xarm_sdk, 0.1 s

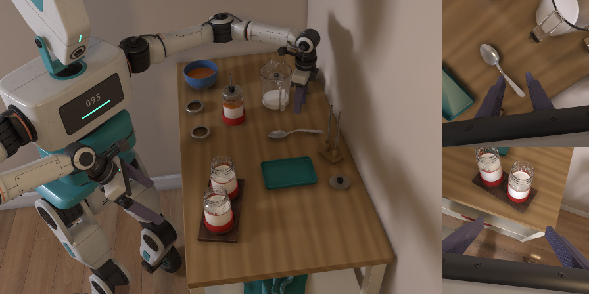R 386 -50 180, 29 45 -84, 84 -54 0, 128. L 428 603 108, -7 -2 -100, -28 96 0, 44. Base. Camera 1151 -548 1163, -52 53 -67, 76 64 -8
right.set_servo_cartesian([386.4, -49.5, 179.8, 179.9, -32.8, 57.4])
right.set_gripper_position(850)
left.set_servo_cartesian([428.0, 603.0, 108.2, 179.9, -4.4, -163.6])
left.set_gripper_position(291)
base.move(0.0, 0.0, 0.0)

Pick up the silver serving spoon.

right.set_servo_cartesian([386.5, -49.7, 179.6, 179.9, -32.8, 57.4])
left.set_servo_cartesian([441.5, 601.7, 97.3, 179.6, -1.4, -154.6])
base.move(-0.2, 0.0, 0.0)
